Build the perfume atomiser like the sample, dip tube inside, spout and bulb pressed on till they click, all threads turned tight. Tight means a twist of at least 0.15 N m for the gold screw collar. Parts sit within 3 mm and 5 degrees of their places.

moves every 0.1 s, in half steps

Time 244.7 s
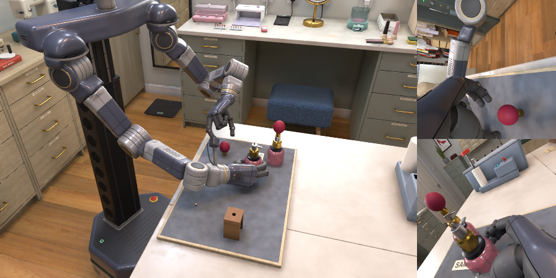C535 R536678475537538585592500460052t516512625i524580625m506579625r490543556l478542550e436667494 L512668502528582450587500549048t515485625i524422625m506422625r490460566l479461560e500666597

L500538500t500496500i500502500m500502500
L498538501t500491499i500505500m500505499r500500498l501500498
L496530501t499500500i500501500m500501500r500500501l500500501
L497520500t500503500i500499500r500500501
L498510501l500500501
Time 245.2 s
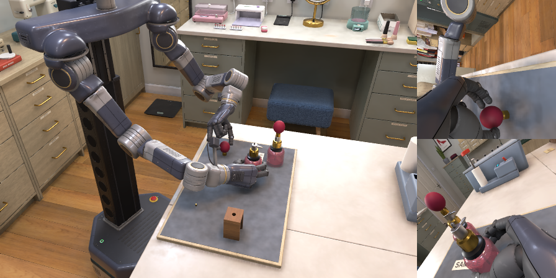C535 R535678475537538585592500460052t516512625i524580625m506579625r490543556l478542550e436667494 L513677502528582450587500549042t515481624i524424625m506424625r490460566l478461559e495670598

Lt500502500
L497500500
Lt500495500i500504500m500504500
Li500505500m500505500
Lt500495500i500505500m500505500
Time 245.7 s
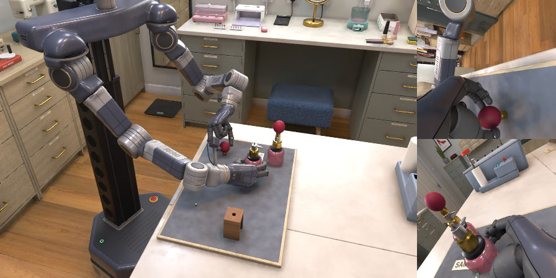C535 R536678475537538585592500460052t516512625i524580625m506579625r490543556l478542550e436667494 L513678502528582450587500549037t515479624i524427625m506428625r490460566l479461559e494670598

Lt500495500i500505500m500505500
Lt500496500i500504500
Lt500499500i500501500m500501500
Lt500494499i500502500m500503499r500500499l500500499
Lt501489498i499504499m500505498r500500497l501500497
L498498501t501487497i499505499m500506498
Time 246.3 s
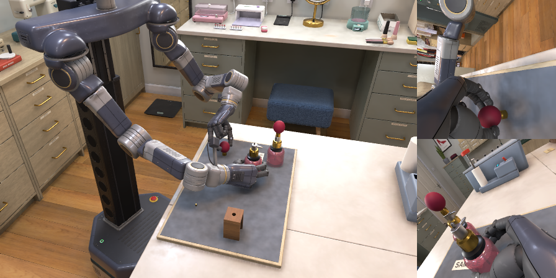C535 R536678475537538585592500460052t516512625i524580625m506579625r490543556l478542550e436667494 L513678502528582450587500549031t515477624i524431625m506430625r490460564l479461558e494670598

L500488500t501486497i499507499m500508498r500500497l501499497
L503476495500498500500r500500497l501500497
L511460482500490500500i499508498l500500498
L523444469500482500500t501486497r500500497l500500498
L532434458500474500500l500500498
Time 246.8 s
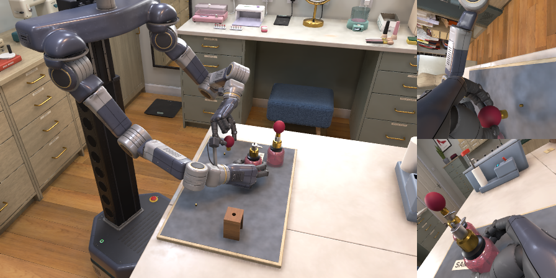C535 R536678475537538585592500460052t516512625i524580625m506579625r490543556l478542550e436667494 L517667497533582453582500557030t515476624i524432625m506431626r490460560l479460554e501665595

L539432450500470500500i499506499r500499497l500499498e558452463
L542432447499468498500l500499498e557448458
L542432447499468498500e550448454
L542432447499468498500t500487497r500499498l500499499e543446449
L540436449499470498500t500488497
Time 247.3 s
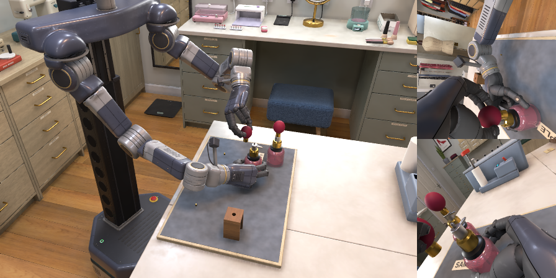C535 R536678475537538585592500460052t516512625i524580625m506579625r490543556l478542550e436668494 L530649483546582465561500579030t515476624i524431626m506431626r490459557l478459551e516651582

L532454458499476498500m500506498l500499499
L525474470498482501500t500489498i500505499r499499499
L512494484498490501500
L502506496499496498500t500487497i499506498r499499500
L498506501r500499500
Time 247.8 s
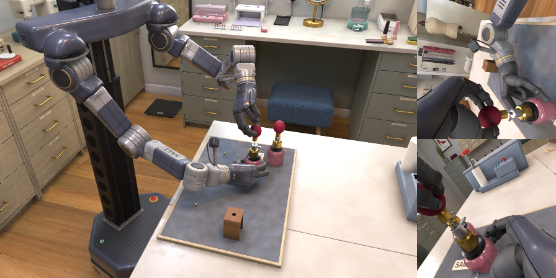C535 R535678475537538585592500460052t516512625i524580625m506579625r490543556l478542550e436668494 L535645477549582471551500586030t515477624i524432625m506431626r490458556l478458551e519645575

Lt501488498i499505499
Lt501486497i499506499m500507498
Lm500508497
hold
L497500500502500499500t501487497m500507498
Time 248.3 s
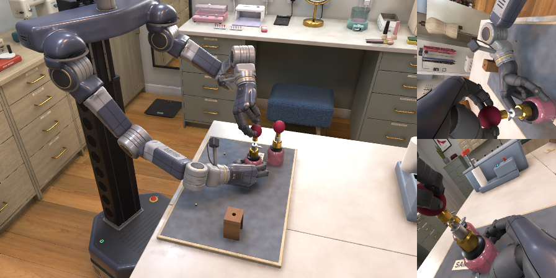C535 R535678475537538585592500460052t516512625i524580625m506579625r490543556l478542550e436668494 L535645477549582471551500586030t515477625i524432626m506431625r490457556l478458551e519645576

L497500500500500497500
L496504501500500497500
L496508501500500497500t501488498i500505499m500506498
L497512500
L497514500t501489498
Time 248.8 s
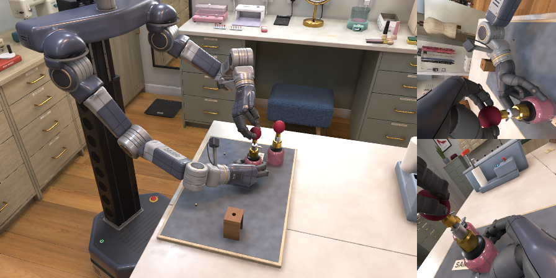C535 R535678475537538585592500460052t516512625i524580625m506579625r490543556l478542550e436668494 L535648477551581471551499586030t515477625i524432626m506431626r490457556l478458551e518646576

L497512500502500499500
L497506500t500491498i499504499m500505498
L497502500t500492498i499503499m500504499
Ll500500501
Lt501490498i499504499m500505499
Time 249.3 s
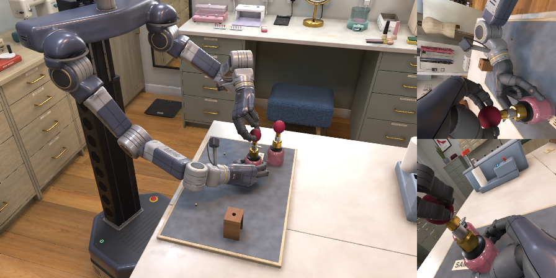C535 R536678475537538585592500460052t516512625i524580625m506579625r490543556l478542550e436667494 L535649477551581471551498586031t515477624i524432625m506431626r490457556l478458551e518647576

Lt501486497i499506499m500507498
L498500501t501489498i499505499m500506498
Lt500496500i500501500m500502500
Lt500501500i500499500m500499500
Lt500502500i500497500m500497500
Lt500503500i500496500m500496500
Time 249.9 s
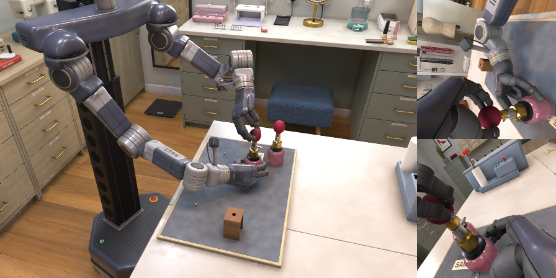C535 R535678475537538585592500460052t516512625i524580625m506579625r490543556l478542550e436668494 L535649477551581471551498586034t515479625i524430625m506430626r490457556l478458551e518647576

Lt500504500i500495500m500495500
Lt500505500i500494500m500494500r500502503l500500501
Lt500503500i500496500m500496500r500501503l501503503
Lr500502507l501501503
Lr500500504l501502505
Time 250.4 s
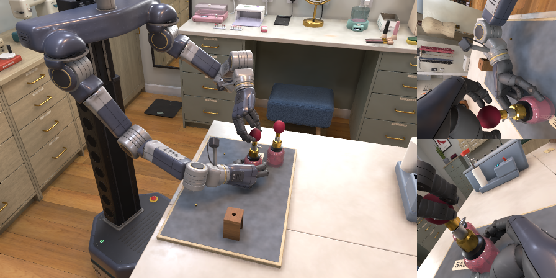C535 R536678475537538585592500460052t516512625i524580625m506579625r490543556l478542550e436668494 L535649477551581471551498586045t515483625i524423626m506423626r490459560l478460554e518647576

Lr500500504
Lr500500502l500501504
Lr500500502l500500502
L497494500r500500502
L497486500501500502500l501500501
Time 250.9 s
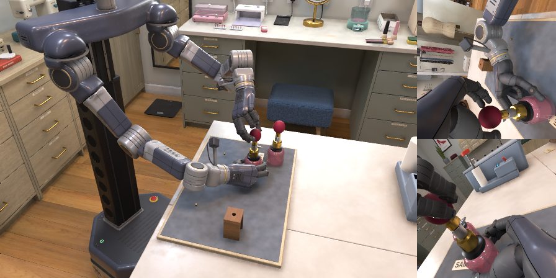C535 R535678475537538585592500460052t516512625i524580625m506579625r490543556l478542550e436668494 L535648477551581471551498586045t515484625i524423626m506423626r490459565l478461559e518647576

L498480501504500507500r500501501
L500476500508500515500
L503476497511500522500
L503480497517500528500t500495500i500505500m500505500
L503482497518498530500t500487500i500512500m500513500
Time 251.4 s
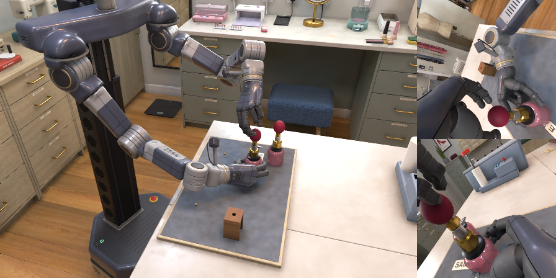C535 R536678475537538585592500460052t516512625i524580625m506579625r490543556l478542550e436668494 L535643477534592481551499586041t515481625i524426626m506425626r490460566l479461560e521639570

L503486497517498528500t500487500i500512500m500513500
L502490499514500525500t500497499i500503499m500502499
L502494499513500523500t501485496i499508498m500508497r500500499l500500499
L502498499513500523500t500497500i500504500m500504500r500500501l500499500
L502498499511500522500i500503501
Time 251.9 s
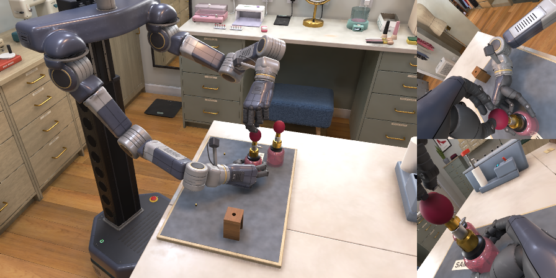C535 R536678475537538585592500460052t516512625i524580625m506579625r490543556l478542550e436668494 L535642476511599494551500586013t515466623i523439625m506439625r490460566l479461559e522630562

L502502499512500519500t501494498i500503499m500503499r500500499
L502506499509500516500t503473489i498513495m499513494r500500497l500500498
L500510500505500509500t500502500i500499500m500499500r500500499l500501500
L498518501504500505500t499509503r500500501e499498498
L498528501t499516505m501492503e497508503
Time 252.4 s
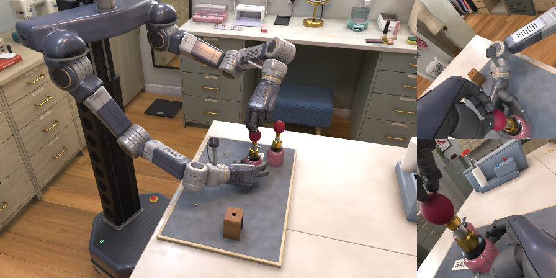C535 R535678475537538585592500460052t515512625i524580625m506579625r490543556l478542550e436667494 L535642476500600499552501586005t515459621i523439625m506440625r490460565l479461559e522626558

L500538503t499515505m501496502e497518505
L501546502t500516505m500499501e495522507
L500542500
L501542502t501508502m500502499
L501544502m500502499
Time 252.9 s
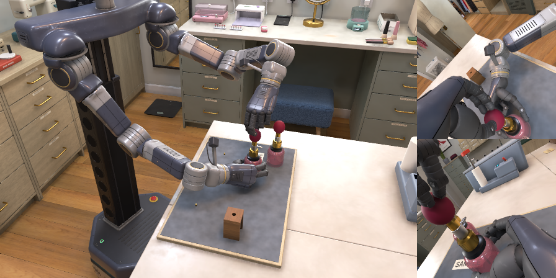C535 R535678475537538585592500460052t515513625i524580625m506579625r490543556l478542550e436667494 L535644476501600499551500586017t514469624i524438625m506436625r490460566l479461559e522627559

Lt501498500i500502500m500504499
Lt501494499r500500498l500499499
Li500502499l500499498
Lm500505498
Rt501512498i499493499m500494499 L501540502r500500499
Rt500504500i500498500m500498500 L501530502l501500499
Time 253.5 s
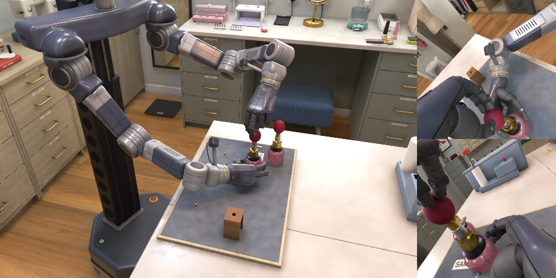C535 R535678475537538585592500460053t515512624i524580625m506580625r490543556l478542550e436667494 L535644476501600499551500586015t514467623i524438625m507435625r490460564l478460558e522627559

Rt500499500i500501500m500501500 L501520502
Rt500498500i500502500m500502500 L500510500
R499498498t500499500i500501500m500501500 L500498503500500500500t501497500m500505499
R494496490t500499500i500502500m500502500 L503476513496500495500t500499500i500501500m500501500
R487494477t500494500i500507500m500507500r500499502l500499501 L508452527494502490500t499501500i500498501m500499500
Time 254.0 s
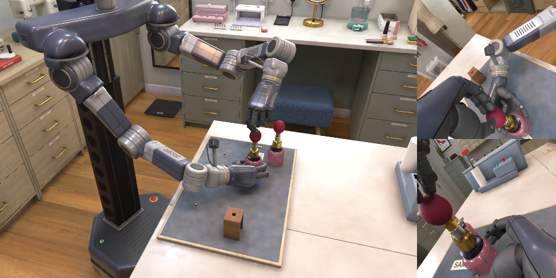C535 R535678473537538585592500460058t515509624i524583625m506582625r490543556l478542550e436667493 L537641478503600499552500586012t515465623i524439624m507437625r490460563l479460557e522626559

R480488465t500491500i500510500m500511500l501497503 L514436549488504481500t499507500i500492501m500493500r500500501l500500501
R475484456r500498506l500499504 L520434562485506476500t500517501i500484501m500485500r500500502l500500502
R474480459497504500500t500496500r500499504l501498504 L525444571482506473500t500522501i500479500m500481500e517502562
R476474470492510499500l501499505 L528456574481506472500t501518501e514510570
R477466486486516499500r500498503l500500503 L529472576481506472500r500500501
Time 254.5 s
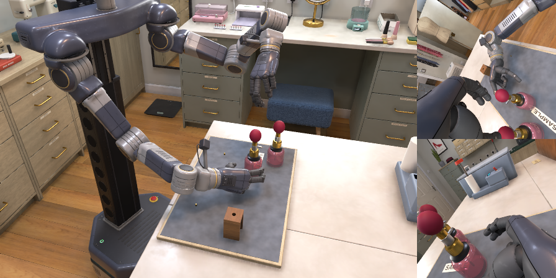C535 R529672463542542581589498455076t515501624i524592625m506592625r490541561l479539557e435667490 L544626495526595482556500583057t515488624i524417625m507416626r490460565l479460559e527626574

R476458500482520500500r500498503l500501503 L528484574481506472500
R476454506480522502500r500499503l500500502 L526500573482506473500
R477452507480524502500 L524510567483506475500
R478454506480524502500r500501501 L518514548488504481500
R478454506479524503500r500501501e486508526 L511514530492502488500l500501501
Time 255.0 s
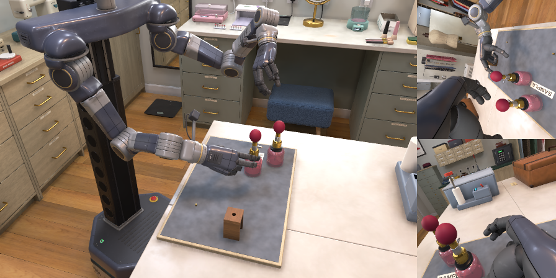C535 R524660463557556560577489438076t515501624i524592625m506592625r490540565l478539559e428673497 L552626512545583466560500580060t515491625i524416625m507415626r490460566l479460559e523638591

R478454506480524504500r500501501 L503508513
R480452507480524504500
R478454509480526504500
R478454509481526506500
R480454507481526509500
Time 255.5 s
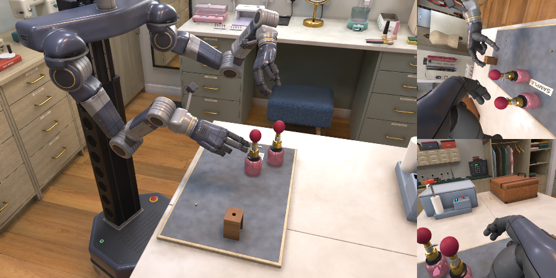C535 R519648464565569533561479424076t515501624i524592625m506592625r490540566l478539559e426674503 L553627513546582466560500580060t515491625i524416625m507415626r490460566l479461560e522640593

R480454507481526509500
R480454507481528509500
R478454506482528510500
R478454506481528512500
R481456506482528513500
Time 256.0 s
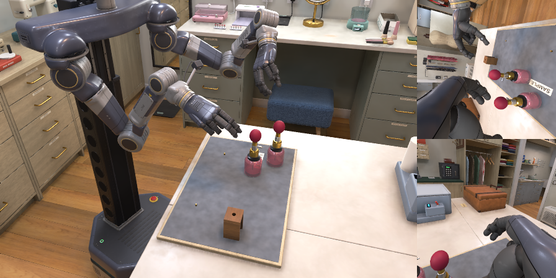C535 R513635465563578502541469414076t515501624i524592625m506592625r490540566l478539559e432670507 L553627513546582466560500580060t515491625i524416625m507415626r490460566l479461560e522640593

R481456506484528512500
R483460505485526510500
R487470503489520509500
R491480502494512505500
R493490498497506503500
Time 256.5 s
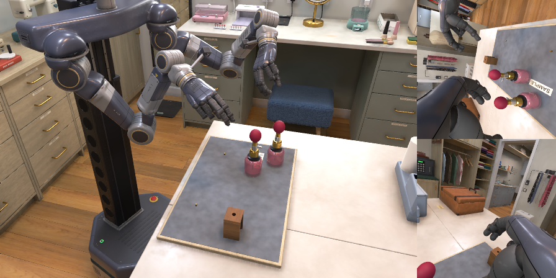C535 R510627465555582483528463411076t515501624i524592625m506592625r490540566l478539559e439665510 L553627513546582466560500580060t515491625i524416625m507415626r490460566l479461560e522640593

hold
R497500500
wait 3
R496500498
hold
R496500498 L496498498
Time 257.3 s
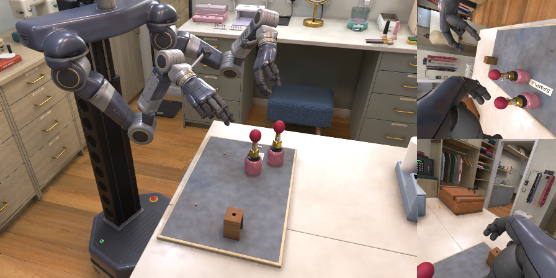C535 R510627465555582483528463411076t515501624i524592625m506592625r490540566l478539559e440664510 L553627513546582466560500580060t515491625i524416625m507415626r490460566l479461560e522640593

hold
hold
hold
hold
hold
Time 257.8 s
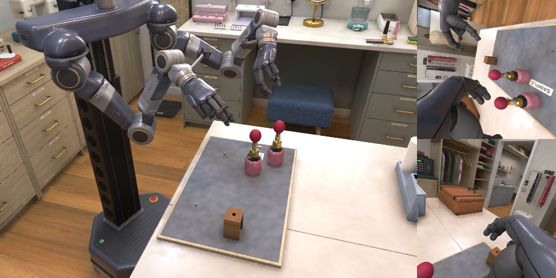C535 R510627465555582483528463411076t515501624i524592625m506592625r490540566l478539559e440664510 L553627513546582466560500580060t515491625i524416625m507415626r490460566l479461560e522640593

hold
hold
hold
hold
hold
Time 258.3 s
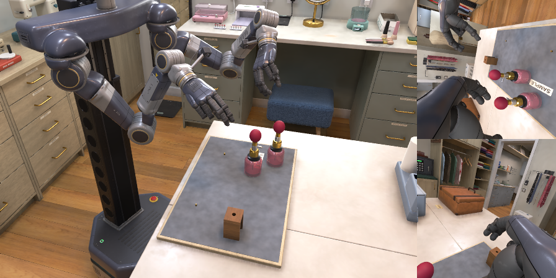C535 R510627465555582483528463411076t515501624i524592625m506592625r490540566l478539559e440664510 L553627513546582466560500580060t515491625i524416625m507415626r490460566l479461560e522640593

done
